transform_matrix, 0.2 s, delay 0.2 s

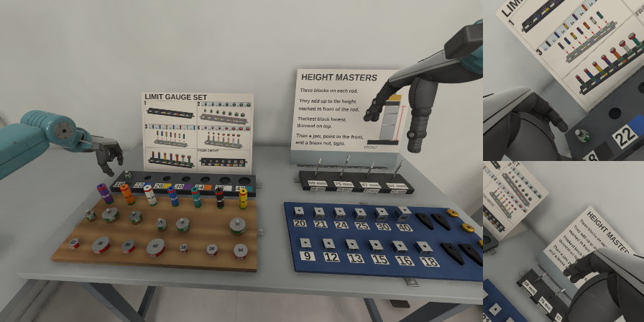R 480 -291 303, 0 0 -100, 100 0 0, 96, tips 15 -12 123, 21 106 124, 4 106 125. L 686 383 77, 1 1 -100, -100 4 -1, 25, tips 15 -19 124, 15 -75 125, 6 -43 74. Base. Camera 174 -4 463, 81 -4 -59, -5 -100 0
right matrix: -0.001 1.000 0.002 0.480 1.000 0.001 0.002 -0.291 0.002 0.002 -1.000 0.303; gripper: 0.096; thumb: 0.015 -0.012 0.123; index: 0.021 0.106 0.124; middle: 0.004 0.106 0.125
left matrix: -0.044 -0.999 0.006 0.686 -0.999 0.044 0.007 0.383 -0.007 -0.006 -1.000 0.077; gripper: 0.025; thumb: 0.015 -0.019 0.124; index: 0.015 -0.075 0.125; middle: 0.006 -0.043 0.074
base: 0.000 0.000 0.000

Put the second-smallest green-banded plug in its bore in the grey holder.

right matrix: 0.000 1.000 0.003 0.480 1.000 0.000 0.001 -0.291 0.001 0.003 -1.000 0.303
left matrix: 0.028 -1.000 0.002 0.590 -1.000 -0.028 -0.003 0.397 0.003 -0.002 -1.000 0.095; middle: 0.006 -0.044 0.074
